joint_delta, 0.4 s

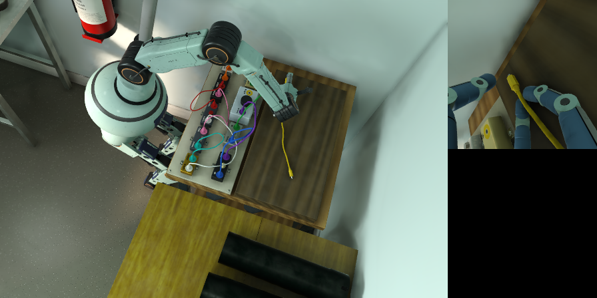R joints 0 35 94 62 65 45, 493 205 847, -6 80 -59, 5 -59 -81, 26, tips 0 -44 147, 8 5 147, -8 5 146. Torso joints 156. Base. Camera 441 -784 2196, -7 43 -90, 95 31 8

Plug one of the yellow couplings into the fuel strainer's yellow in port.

R507520475502541481495t500508500i500500500m500500500 B500500500
